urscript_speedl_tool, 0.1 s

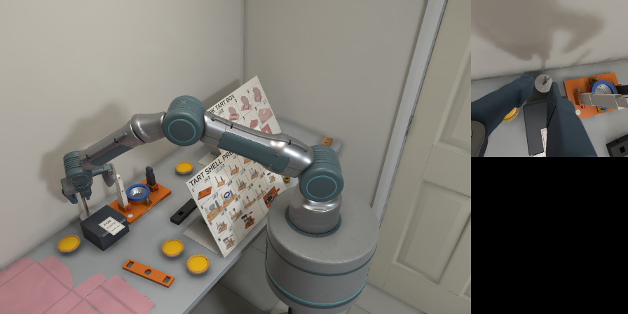R -528 969 1067, -24 86 45, 89 0 46, 28. Base. Camera 1119, 0 60 80, 100 0 0

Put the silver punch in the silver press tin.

speedl(in_tool([-0.005, 0.003, 0.067, 0.00, 0.00, 0.00]), a=5)
rq_move(176)
set_base([0.000, 0.000, 0.00])
